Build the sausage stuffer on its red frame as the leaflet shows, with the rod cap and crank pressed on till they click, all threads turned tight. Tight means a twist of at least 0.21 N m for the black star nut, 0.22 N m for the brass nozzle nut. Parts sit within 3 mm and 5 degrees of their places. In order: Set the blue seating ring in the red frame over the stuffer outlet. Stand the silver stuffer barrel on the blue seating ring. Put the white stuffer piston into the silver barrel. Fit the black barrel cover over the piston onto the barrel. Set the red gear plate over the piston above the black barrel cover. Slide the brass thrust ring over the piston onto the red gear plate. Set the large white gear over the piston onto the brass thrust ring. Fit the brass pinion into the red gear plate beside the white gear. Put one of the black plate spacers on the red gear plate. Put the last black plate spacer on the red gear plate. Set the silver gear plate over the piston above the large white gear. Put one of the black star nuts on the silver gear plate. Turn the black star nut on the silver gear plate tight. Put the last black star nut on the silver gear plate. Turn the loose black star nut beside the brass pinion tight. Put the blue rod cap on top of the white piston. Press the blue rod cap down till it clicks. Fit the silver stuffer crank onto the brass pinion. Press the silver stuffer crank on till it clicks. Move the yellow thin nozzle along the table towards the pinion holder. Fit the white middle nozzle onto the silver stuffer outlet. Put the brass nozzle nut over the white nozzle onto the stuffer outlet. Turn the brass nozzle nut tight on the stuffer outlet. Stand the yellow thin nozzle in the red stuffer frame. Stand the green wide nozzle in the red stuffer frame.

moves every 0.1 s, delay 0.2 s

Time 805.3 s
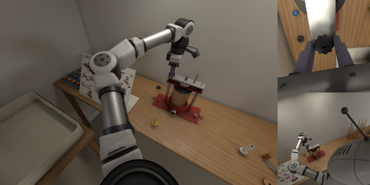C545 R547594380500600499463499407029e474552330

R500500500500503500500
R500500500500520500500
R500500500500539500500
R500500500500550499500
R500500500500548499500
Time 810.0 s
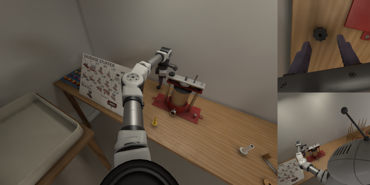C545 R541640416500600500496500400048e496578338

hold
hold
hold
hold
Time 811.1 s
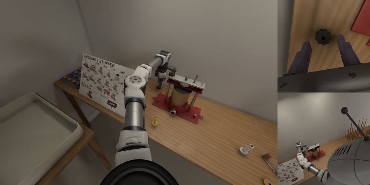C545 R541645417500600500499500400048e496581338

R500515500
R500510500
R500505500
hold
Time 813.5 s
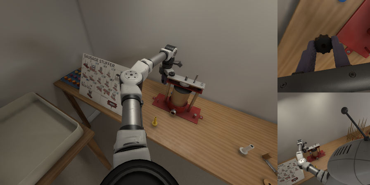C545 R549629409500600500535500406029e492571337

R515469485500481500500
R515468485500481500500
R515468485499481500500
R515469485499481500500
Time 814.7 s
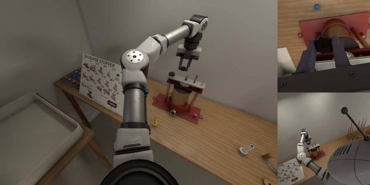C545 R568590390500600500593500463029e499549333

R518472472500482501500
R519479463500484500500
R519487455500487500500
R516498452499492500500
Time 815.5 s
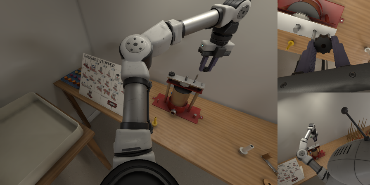C545 R581577362500600500600500499029e498539329

R501512497
R500505500
hold
hold
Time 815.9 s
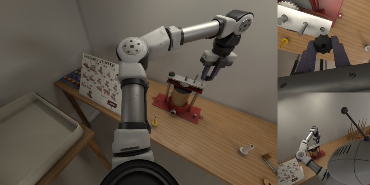C545 R582584357500600499600500499029e496542330

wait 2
R500505502
R500510504
R500513506
R501513505
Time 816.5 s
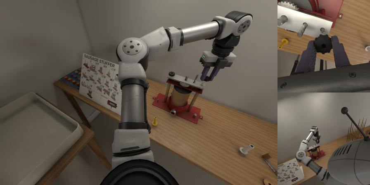C545 R582585357500600499600500499029e496542330

R500512503
R500510501
R500507501
R500505500
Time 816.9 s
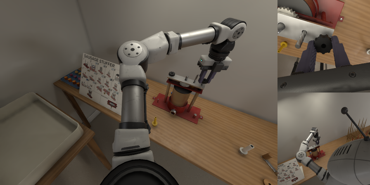C545 R582591359500600499600500499029e496545331

R500503500
R500501500501500499500
hold
hold
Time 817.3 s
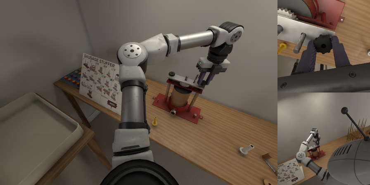C545 R582593359500600499600500499029e496546332

R500501500500521500500
R500501500500542499500
R500501500500552499500
R500500500500553499500
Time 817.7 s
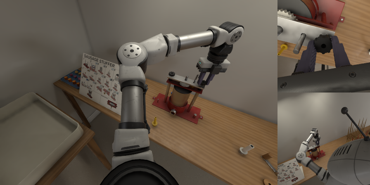C545 R582593359500600499598500479029e496547332

R501500500500553499500
R501500500500553499500
R501500500500553499500
R501500500499553499500
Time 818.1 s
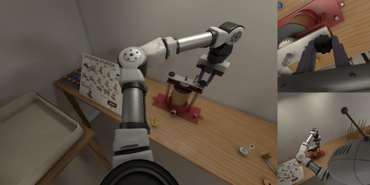C545 R582593359499600500557500418029e496551334

R501500500499553499500
R501500500499553499500e499505501
R501500500499553499500e500499500
R501500499499553499500
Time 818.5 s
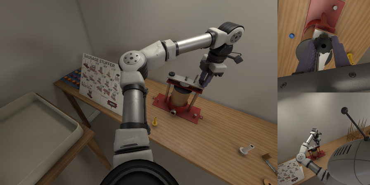C545 R582593359499600500484500401029e496554335

R501500499499553499500
R501500499499553499500
R501500499499553500500e501497499
R500500499500553500500
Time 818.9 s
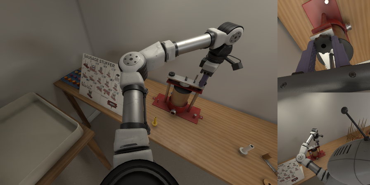C545 R582593359500600500421500439029e496556335

R500500499500553500500
R500500499500553500500
R500500499500553500500e500496499
R500500499500553500500e499492498
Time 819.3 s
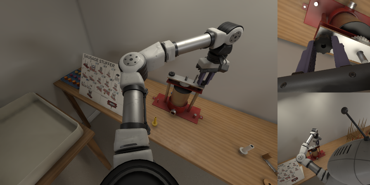C545 R582593359500600500400500501029e496555335

R500500499500553500500
R499500499500549500500
R499500499499532500500
hold
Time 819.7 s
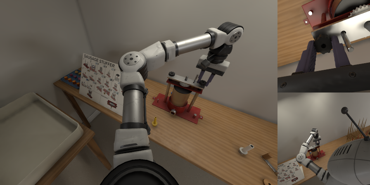C545 R582593359500600500435500576029e496555335

hold
hold
R499500499499500500510
hold
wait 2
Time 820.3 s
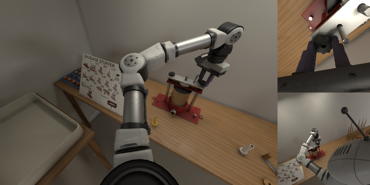C545 R582593359500600500452500587029e497556335

hold
hold
R500493500
R500480500
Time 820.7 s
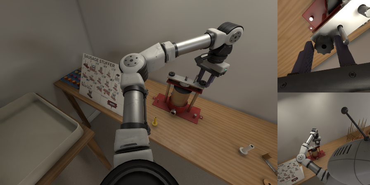C545 R582593359500600499451501587039e497556335

R501477500500487500500
R500487500500466500500
R500497501500450500500
R500500501500444501500
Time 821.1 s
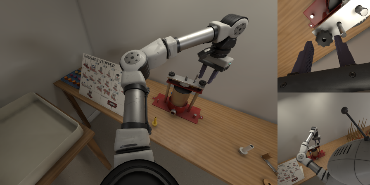C545 R582586359500600499440501580039e498553334

R500500500500443501500
R500500499500443500500
R500500500500443500500
R500500500500443500500
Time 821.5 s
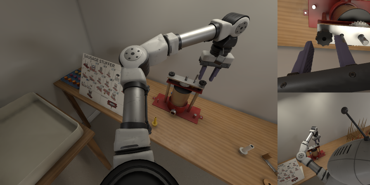C545 R582586359500600499400500503039e497547333

R500500500500444501500
R500500500500444500500e500485494
R500500500500443500500e500490496
R500500500500443500500e501499500
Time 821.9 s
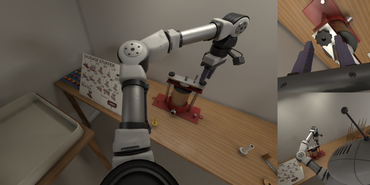C545 R582586359500600499422499437039e497544331

R500500500500443500500
R500500500500443500500e500500500
R500500500500443500500e500502501
R500500500500444500500
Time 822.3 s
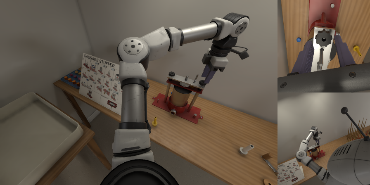C545 R582586359500600500503500400039e497541330

R500500500500444500500e500500500
R500500500500443501500
R500500500499443500500e501504502
R500499500500443500500e500503502
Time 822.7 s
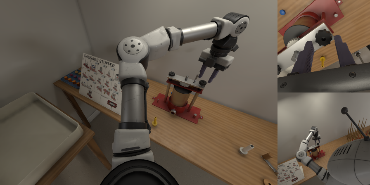C545 R582586359500600499568499426039e497541330

R500500500500443500500
R500501500500443501500e501500500
R500500500500443501500
R500500500500444500500e500500500
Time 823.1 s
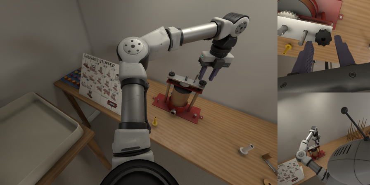C545 R582586359500600499600500510039e497541330

R500499500500444500500e500502501
R500500499500443500500
R500501500500443501500
R500500500500443501500
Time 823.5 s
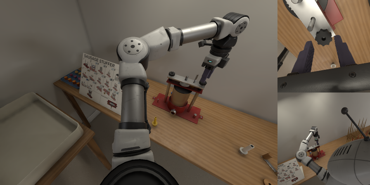C545 R582586359501600499569500572039e497541330

R500507500500455500500
R500520500500477500500
R500523500e497511506
R500514500e498509505
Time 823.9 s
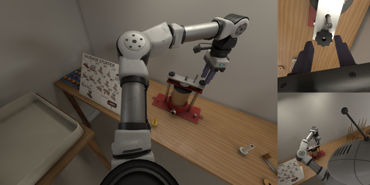C545 R582589359500600500505500600039e497537328

hold
hold
R500500500500500500461
hold
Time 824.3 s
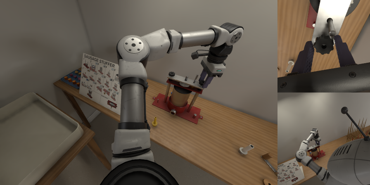C545 R582593359500600500504500600039e496540329

hold
hold
hold
hold
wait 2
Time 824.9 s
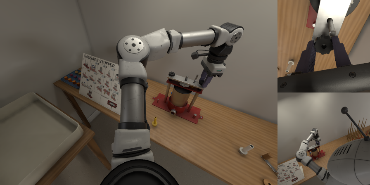C545 R582593359500600500504500600029e496540329

R500499499500512500500
R500499499500534500500
R500499500500551499500
R500499500500557499500
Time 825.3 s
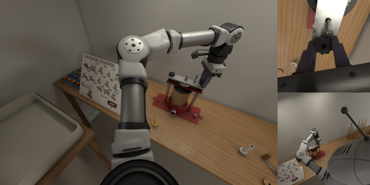C545 R582593359500600500525500597028e496541330

R500499500500557499500
R500499500500556499500
R500499500500556499500
R500499500500557499500
